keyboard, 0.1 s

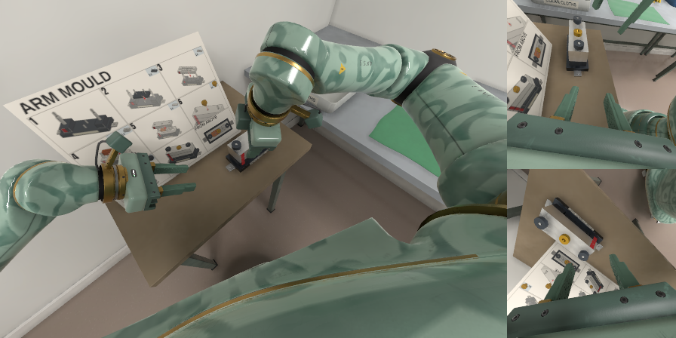R -7 319 268, -23 94 26, 9 28 -96, 60. L -158 368 194, 70 60 39, 49 0 -87, 45. Base. Camera 482, 0 86 51, 100 0 0

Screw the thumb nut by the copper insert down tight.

-
